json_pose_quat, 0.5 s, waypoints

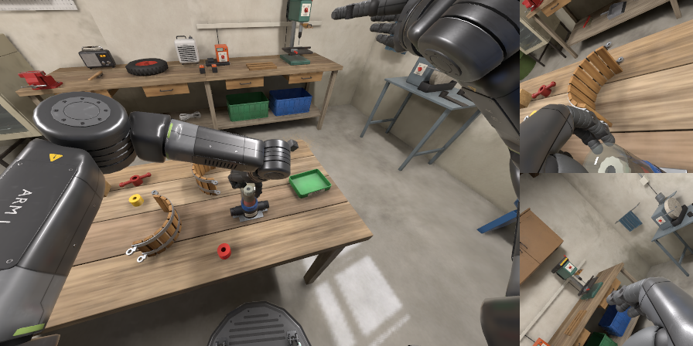R 512 -222 566, 87 49 -10, 49 -87 3, 96, tips 15 -12 123, 21 106 124, 4 106 125, -13 107 122, -28 104 102. L 465 0 144, 0 0 -100, -72 -69 0, 57, tips 16 -10 124, 25 -82 126, 6 -83 126, -10 -41 57, -22 -41 51. Base. Head -4 42. Camera 104 -9 584, 70 -6 -72, -8 -100 0
{"right": {"position": [0.512, -0.222, 0.566], "rotation": [0.160, -0.715, -0.197, -0.652], "gripper": 0.096, "thumb": [0.015, -0.012, 0.123], "index": [0.021, 0.106, 0.124], "middle": [0.004, 0.106, 0.125], "ring": [-0.013, 0.107, 0.122], "little": [-0.028, 0.104, 0.102]}, "left": {"position": [0.465, 0.000, 0.144], "rotation": [0.001, -0.920, 0.392, -0.002], "gripper": 0.057, "thumb": [0.016, -0.010, 0.124], "index": [0.025, -0.082, 0.126], "middle": [0.006, -0.083, 0.126], "ring": [-0.010, -0.041, 0.057], "little": [-0.022, -0.041, 0.051]}, "base": [0.000, 0.000, 0.000], "head": [-0.077, 0.739]}

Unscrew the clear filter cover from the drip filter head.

{"right": {"position": [0.512, -0.221, 0.566], "rotation": [0.159, -0.715, -0.197, -0.652]}, "left": {"position": [0.465, 0.000, 0.143], "rotation": [-0.001, -0.539, 0.842, 0.001], "gripper": 0.058, "thumb": [0.015, -0.010, 0.124], "index": [0.024, -0.084, 0.126], "middle": [0.006, -0.084, 0.126], "ring": [-0.010, -0.040, 0.064], "little": [-0.021, -0.039, 0.059]}}
